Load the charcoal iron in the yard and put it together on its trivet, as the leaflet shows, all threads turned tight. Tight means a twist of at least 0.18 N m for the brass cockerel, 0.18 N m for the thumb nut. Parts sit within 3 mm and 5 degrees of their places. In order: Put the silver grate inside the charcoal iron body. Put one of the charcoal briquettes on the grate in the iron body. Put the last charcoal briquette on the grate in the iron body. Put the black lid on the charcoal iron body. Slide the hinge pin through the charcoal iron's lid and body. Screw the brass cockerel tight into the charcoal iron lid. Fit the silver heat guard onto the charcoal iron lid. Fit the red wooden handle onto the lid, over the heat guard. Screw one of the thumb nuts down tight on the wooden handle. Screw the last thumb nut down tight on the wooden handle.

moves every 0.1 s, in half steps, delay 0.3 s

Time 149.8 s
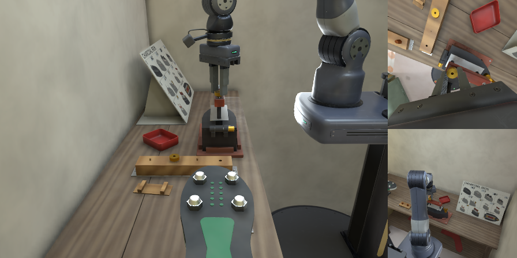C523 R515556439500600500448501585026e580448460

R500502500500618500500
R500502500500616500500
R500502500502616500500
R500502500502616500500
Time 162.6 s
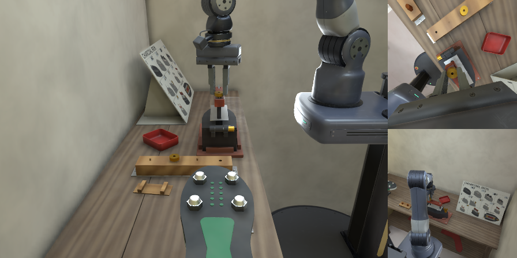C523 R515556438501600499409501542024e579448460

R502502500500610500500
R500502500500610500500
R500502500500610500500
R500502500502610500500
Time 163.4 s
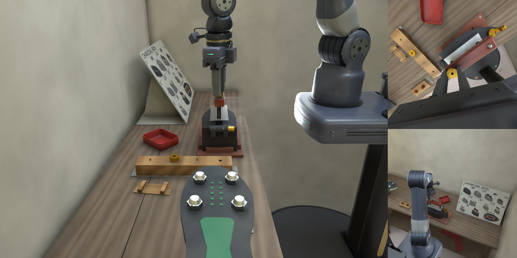C523 R515556438501600500551500586024e579448460

R502502500502612500500
R500502500502610500500
R500502500500610502500
R500502500500610502500
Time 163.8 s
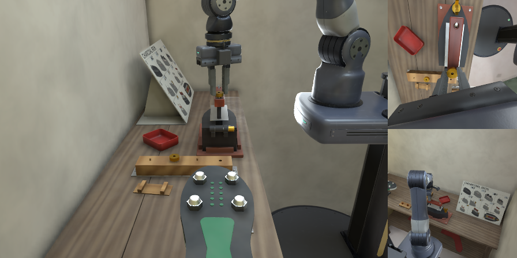C523 R515556438501600499598499519024e579448460

R500502500500612500500
R500502500502604500500
R502502500502566500500
hold
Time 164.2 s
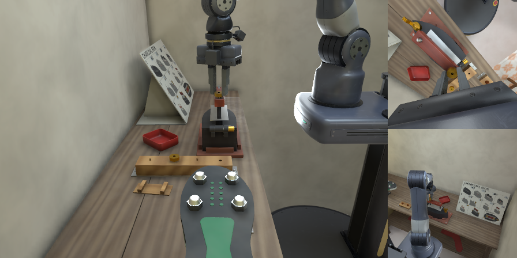C523 R515556438501600499580499440024e579448460

R502502500500504500500
hold
R500502500500492500511
R500502500500452500500
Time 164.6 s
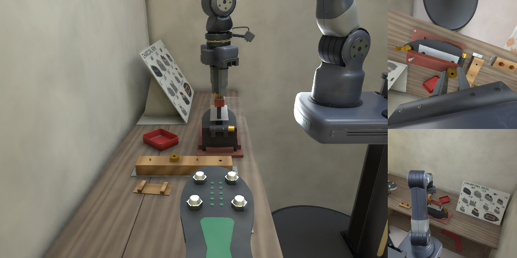C523 R515556438501600500551499414024e579448460

R502502500500412500500
R502500502500392500500
R500500502498388500500
R500502500498390500500
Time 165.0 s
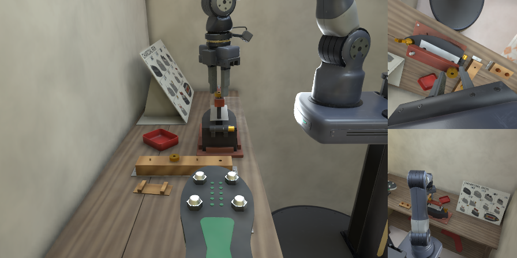C523 R515556438501600500570499428035e579448460

R500502500500388500500
R502502500500388500500
R500502502498390500500
R500502502498388500500
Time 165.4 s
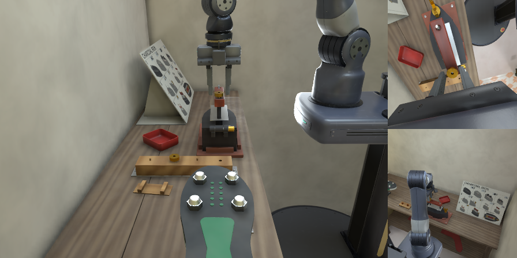C523 R515556438500600500600500493035e579448460

R500502500500390500500
R502502500500388500500
R502502502500390500500
R500500502500390500500
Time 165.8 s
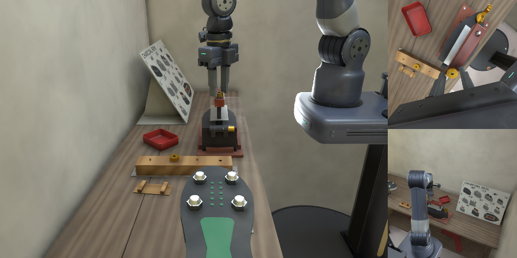C523 R515556438500600499564500577035e579448460

R500500500500390500500
R500502500500390500500
R500502500500388500500
R500502500500388500500
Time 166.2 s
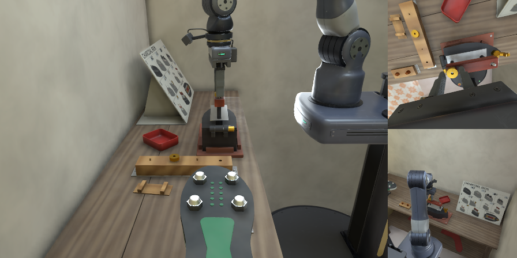C523 R515556438500600500487500599035e580448460

R502502500500388500500
R502502502500390498500
R500502502500388498500
R500502500498390500500
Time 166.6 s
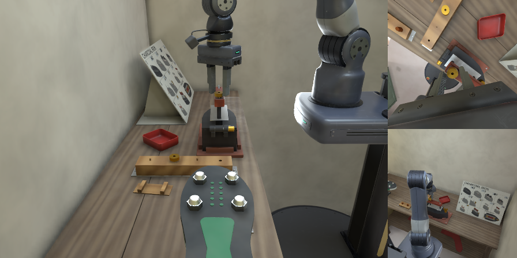C523 R515556438500600500423500564035e580448460

R500502500498390500500
R500502502500388500500
R500502502500390500500
R502502500500388500500
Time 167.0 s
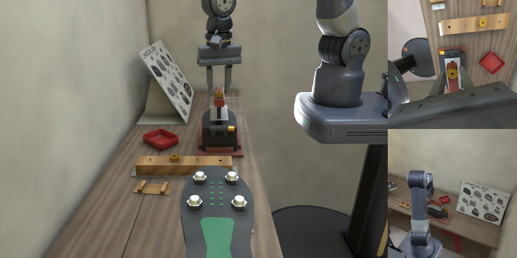C523 R515556438501600499403500475035e579448460

R502502500498390500500
R500500500498388500500
R500500502500398500500
R500502502500436500500
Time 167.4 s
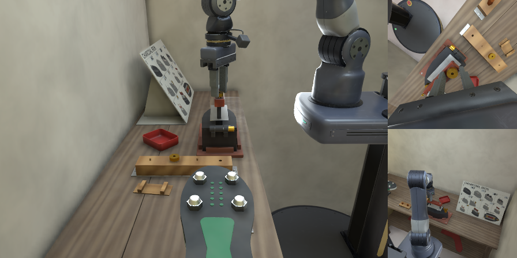C523 R515556438501600500453500412035e579448460

R502502500500476500500
hold
hold
R500502502500548500465
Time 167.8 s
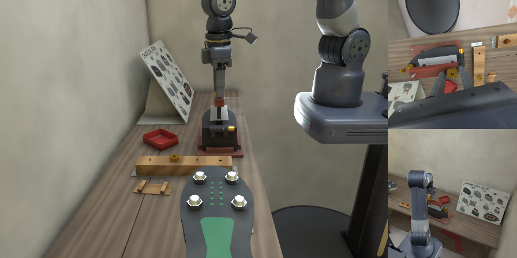C523 R515556439501600500511500401035e579448460

R500502502500594500500
R500502500500610500500
R500502500500610502500
R500502500500612502500
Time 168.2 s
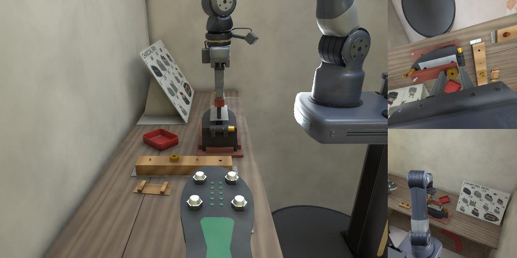C523 R515556439501600500487500401029e579448460

R500502500500610500500
R500502500500612500500
R500502502500612500500
R500502502500612500500
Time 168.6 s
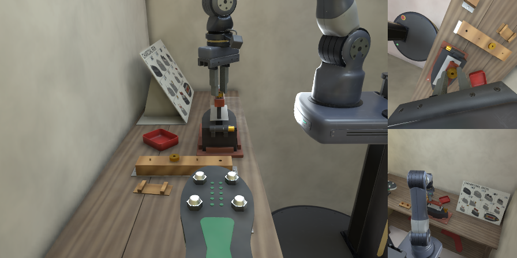C523 R515556438500600500418500442024e580448460

R500502502500612500500
R502502500500612500500
R502502500502610500500
R502502500502610500500
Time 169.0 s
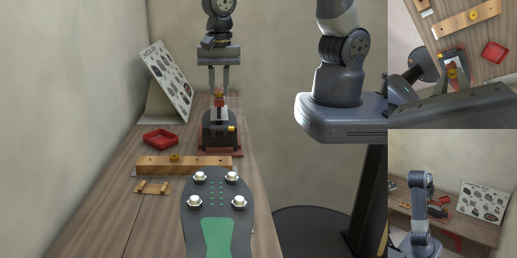C523 R515556438500600499403500522024e580448460

R502502500500612500500
R502502500500612500500
R502502500500612500500
R502502500500610500500
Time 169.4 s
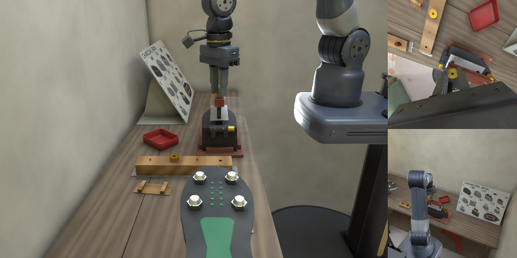C523 R515556438500600500451500587024e579448460

R502502500500610500500
R502502500500612500500
R502502500502612500500
R502502500502610500500
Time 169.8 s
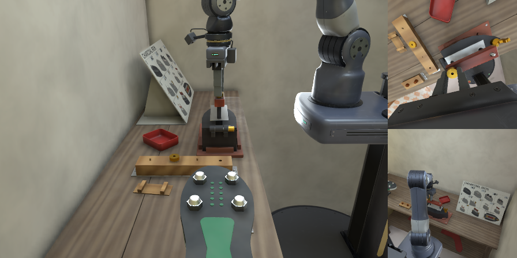C523 R515556439500600500532500595024e579448460

R502502500500612500500
R502502500500612500500
R502502500500612500500
R502502500500612500500
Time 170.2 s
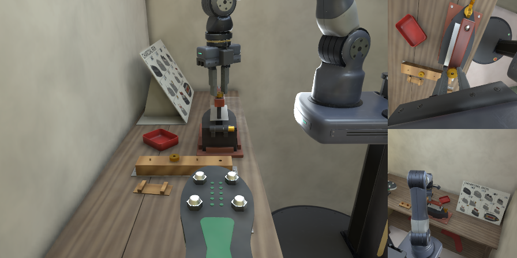C523 R515556439500600500587500549024e579448460

R500502500500610500500
R500502500500612500500
R500502500502604500500
R500502500502564500500
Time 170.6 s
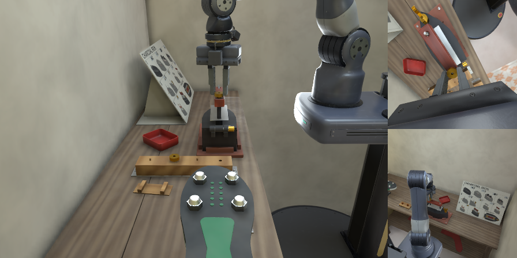C523 R515556439501600500591499458024e579448460

hold
R500502500500504502500
hold
hold
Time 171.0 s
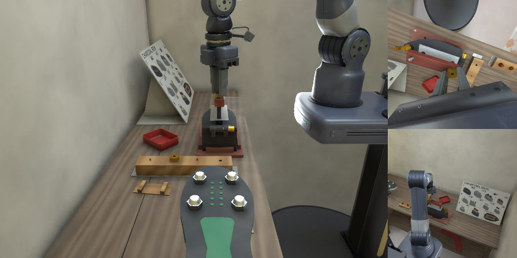C523 R515556439501600500551499414024e579448460

R500502500500452500511
R500502500500404500500
R500502500500386500500
R502502500500386500500
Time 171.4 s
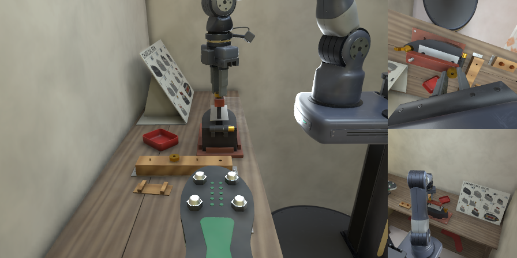C523 R515556439501600500554499416024e579448460

R502502502498388500500
R500502502498388500500
R500502502500386500500
R500502500500386500500
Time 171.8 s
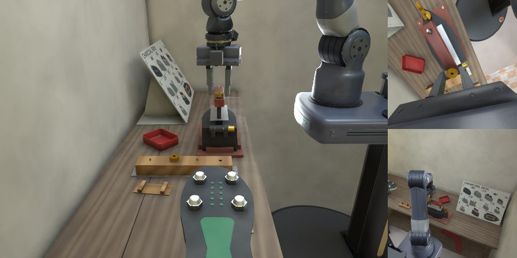C523 R515556438500600500599500484035e579448460

R502500500498386500500
R500500500498386500500
R500502502500388500500
R500502502500388500500
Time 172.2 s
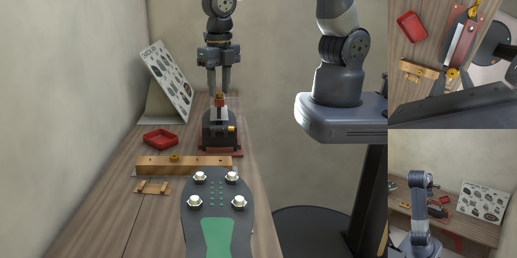C523 R515556438500600500576500564035e579448460

R502502500500386500500
R500502500500386500500
R500502500500388500500
R500502500500386500500
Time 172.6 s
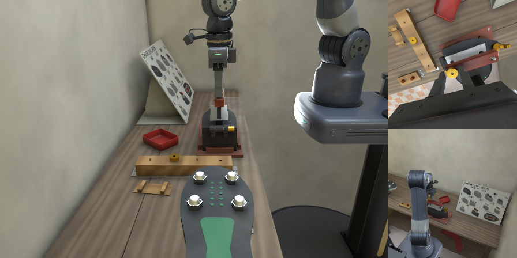C523 R515556439500600500501500600035e579448460

R502502500500386500500
R502502502500388500500
R500502502500386500500
R500502500500396500500
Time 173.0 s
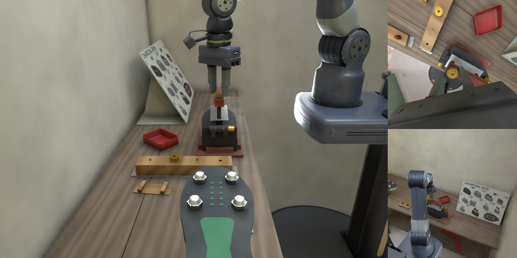C523 R515556438500600500433500574035e579448460

R500502500500434500500
R500500500500476500500
hold
R502502502
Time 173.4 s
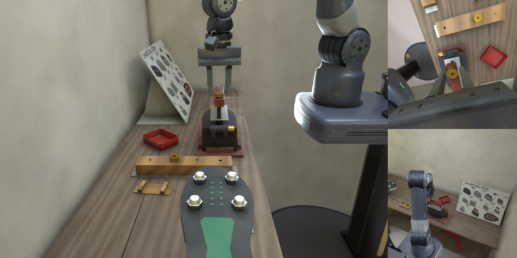C523 R515556438500600500400500494035e579448460

R502502502500508500465
R500502502500548500500
R500502500500592500500
R502502500500614500500
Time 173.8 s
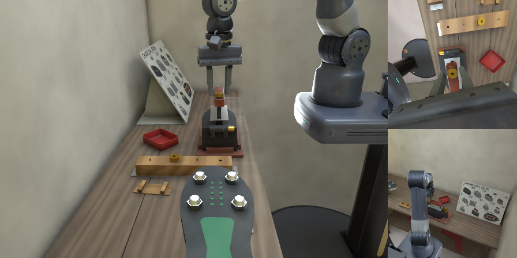C523 R515556438500600500400500491035e579448460

R500502500500616500500
R500502500500614500500
R500502500500616500500
R500502500500618500500
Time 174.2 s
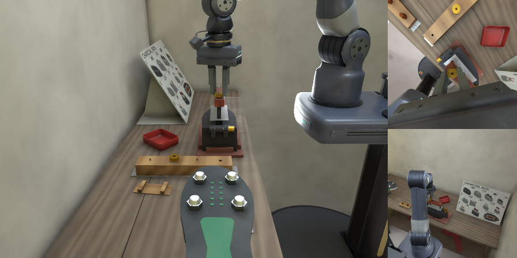C523 R515556439500600500416500555024e579448460

R500502500500616500500
R500502500502616500500
R500502500502616500500
R500502500502618500500
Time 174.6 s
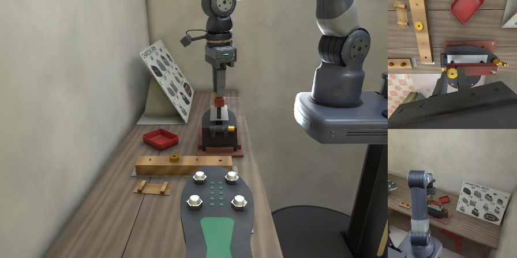C523 R515556438501600499489501599024e579448460

R500502500500610500500
R500502500500586500500
R500502500500560500500
R500502500502546500500
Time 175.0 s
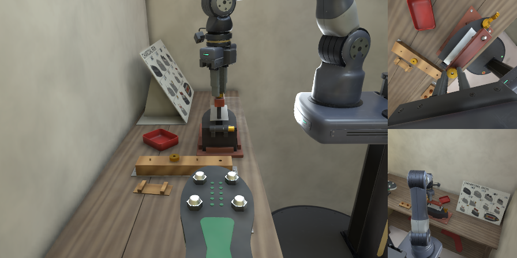C523 R515556438501600500561500580024e579448460

R500502500502544500500
R500502500500544500500
R500502500500544502500
R500502500500544502500
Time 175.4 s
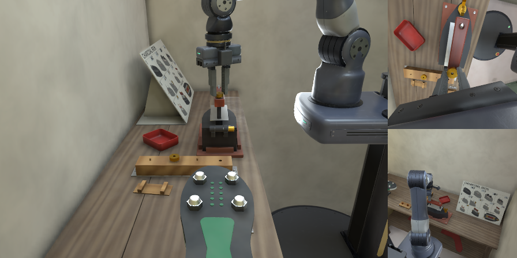C523 R515556438501600500594499535024e579448460

R500502500500542500500
R500502500500498500500
hold
hold
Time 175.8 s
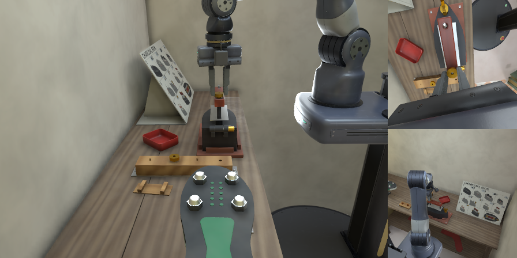C523 R515556438500600500600500508024e579448460

hold
hold
R500502502500498500512
hold
hold
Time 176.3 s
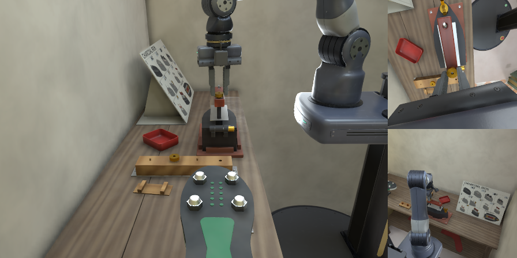C523 R515556438500600500600500508024e579448460

hold
hold
hold
R502488500
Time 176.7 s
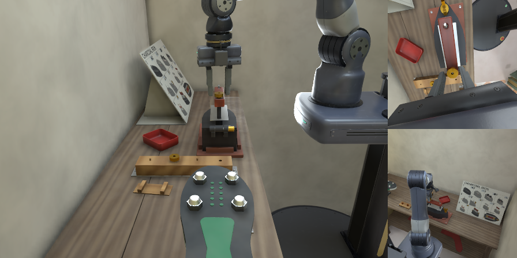C523 R515556438500600500600500508036e579448460

R500474500500498502500
R490462492496484512500
R478458484494468522500
R468470477493452530500
R465490471495442536500
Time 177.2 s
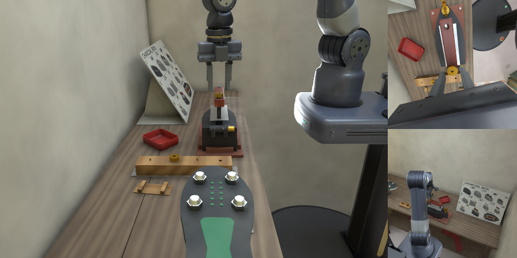C523 R515554438500600500600500509036e581448461

R463506469499438534500
R463512469505436530500
R463518467511434524500
R463522467516432520500
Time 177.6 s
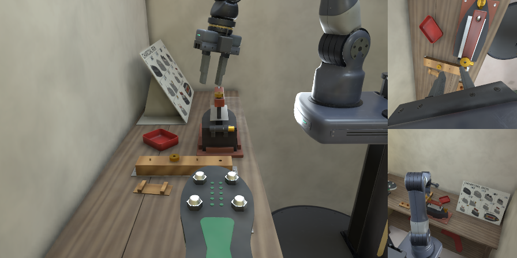C523 R508547433477597491585524546036e587445462

R463528467520432518500
R465530469522434514500
R465534469524432511500
R467536469524432507503
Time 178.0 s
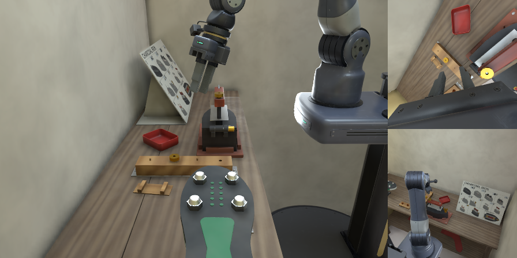C523 R499551426466593486548530583036e583447460

R469540469526432501500
R471544471526434495507
R475548475526438487500
R480548478524444483504
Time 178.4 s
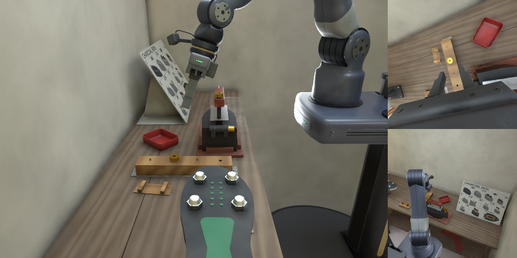C523 R492559419468594486498515599039e573452454

R484542482520452478500
R488536486516460478500
R490530490512468480500
R494524494508476484503
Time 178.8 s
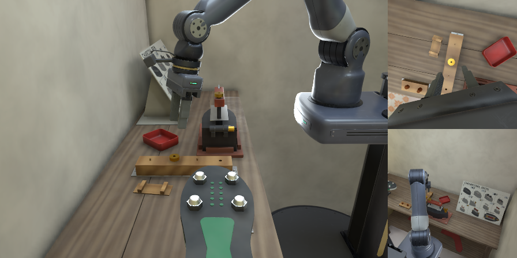C523 R486568413484598493455499589047e560462447

R496516496504484490500
R496510498502490494500
R498504500502496498500
hold
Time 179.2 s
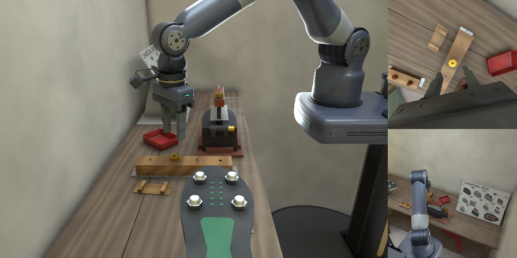C523 R484574411498600499436500577050e551472442

R502502500
hold
hold
hold
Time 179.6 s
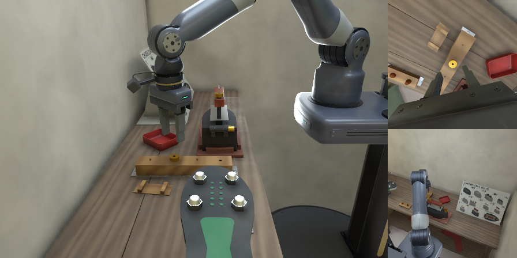C523 R484575410500600500434500575050e550474441

R500512502
R500526502500500500497
R502544504
R502552504500500500493
R500552502
R500542500
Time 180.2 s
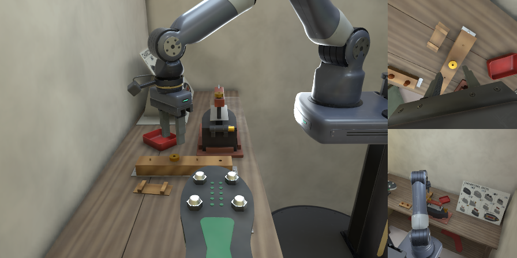C523 R484578410500600500434500575049e549475441

R502528500
R502516502
R500508502
R500504502498500500497
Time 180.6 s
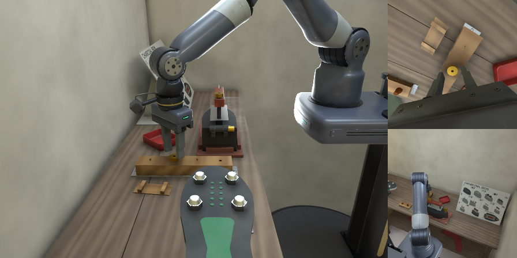C523 R484587411500600500434500575042e545480439

R500502500498500500497
R502500500
R502500500
hold
